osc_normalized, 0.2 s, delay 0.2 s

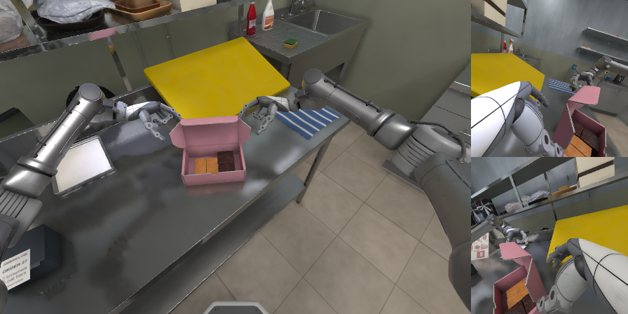R 708 -51 1002, -46 65 -61, 76 64 12, 69, tips 12 8 134, 26 93 136, 7 93 136, -10 44 71. L 682 224 1004, -31 -72 -61, -87 47 -11, 55, tips 11 -2 134, 17 -100 135, 7 -47 80, -10 -44 71. Base. Head 0 49. Camera 137 1 1478, 66 0 -76, 0 -100 0

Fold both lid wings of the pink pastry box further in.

[-0.003, 0.002, 0.002, 0.000, 0.000, 0.000, -0.34, 0.000, 0.000, 0.000, 0.000, 0.000, 0.000, 0.000, 0.000, 0.000, 0.000, 0.000, 0.000, -0.003, 0.002, 0.002, 0.000, 0.000, 0.000, -0.06, 0.000, 0.000, 0.000, 0.000, 0.000, 0.000, 0.000, 0.000, 0.000, 0.000, 0.000, 0.000, 0.000, 0.000, 0.000, 0.000, 0.000]
